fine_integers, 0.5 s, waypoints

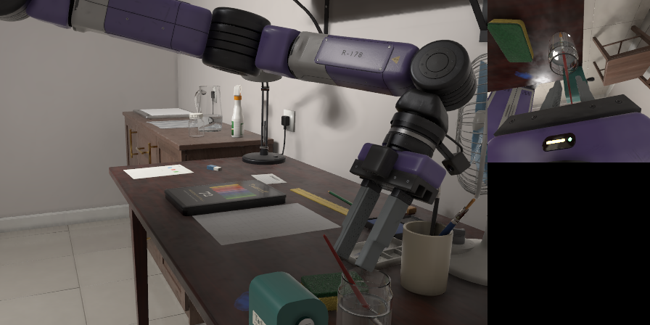R 878 4 133, -33 -40 -86, 77 -64 0, 35. Camera 963 -590 375, -37 91 -21, 93 38 0
87780,417,13337,25604,11940,-7156,3454

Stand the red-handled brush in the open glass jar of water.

89612,2547,21644,25618,11938,-7130,5954
